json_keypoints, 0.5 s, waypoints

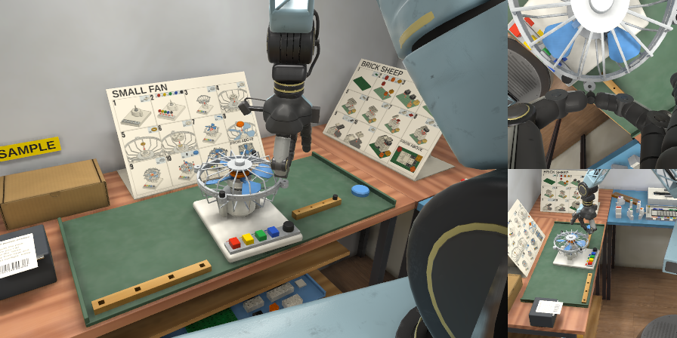R 662 -84 163, 7 -4 -100, 82 -56 8, 8, tips 0 -18 158, 30 108 169, 0 13 160, -30 108 169. Camera -49 235 566, 84 -29 -46, -32 -95 1
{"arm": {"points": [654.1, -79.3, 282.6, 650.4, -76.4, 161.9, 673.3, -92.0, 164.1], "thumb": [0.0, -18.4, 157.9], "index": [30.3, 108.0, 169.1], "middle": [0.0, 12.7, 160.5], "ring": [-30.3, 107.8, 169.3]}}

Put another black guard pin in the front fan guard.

{"arm": {"points": [654.0, -78.0, 278.5, 653.6, -77.4, 158.1, 670.1, -88.4, 159.7], "thumb": [0.0, -16.2, 156.6], "index": [30.3, 109.8, 168.0], "middle": [0.0, 9.3, 159.0], "ring": [-30.3, 110.2, 168.0]}}
